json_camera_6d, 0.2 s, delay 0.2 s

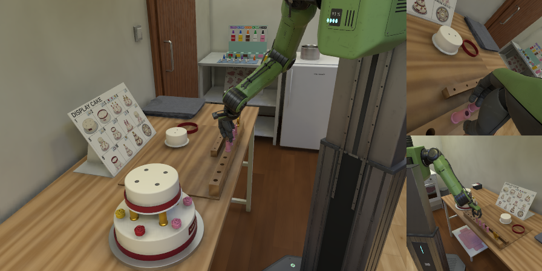R 101 5 1237, 19 86 48, -31 -41 86, 33, tips 15 23 124, 24 71 125, 7 71 125, -10 40 66. Base. Camera 676, -3 -90 -44
{"arm": {"position": [0.101, 0.005, 1.237], "rotation": [-0.933, 0.308, -0.187, -0.308, -0.410, 0.859], "gripper": 0.033, "thumb": [0.015, 0.023, 0.124], "index": [0.024, 0.071, 0.125], "middle": [0.007, 0.071, 0.125], "ring": [-0.010, 0.040, 0.066]}, "base": [0.000, 0.000, 0.000]}

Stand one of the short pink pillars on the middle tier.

{"arm": {"position": [0.101, 0.018, 1.247], "rotation": [-0.943, 0.298, -0.146, -0.266, -0.415, 0.870], "gripper": 0.025, "thumb": [0.015, 0.027, 0.124], "index": [0.024, 0.067, 0.125], "middle": [0.007, 0.066, 0.125], "ring": [-0.010, 0.040, 0.066]}, "base": [0.000, 0.000, 0.000]}
